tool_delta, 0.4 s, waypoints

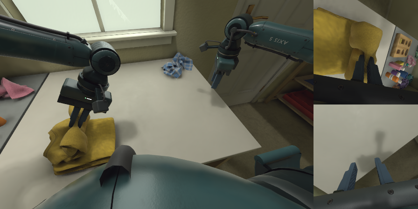R 250 327 418, 0 100 -1, 28 1 96, 40. L -234 297 192, -55 76 -34, -76 -62 -18, 8. Base. Head -14 49. Camera 1228, 0 75 66, 100 0 0

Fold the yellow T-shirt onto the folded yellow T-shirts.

R500500500 L500491501495500499496
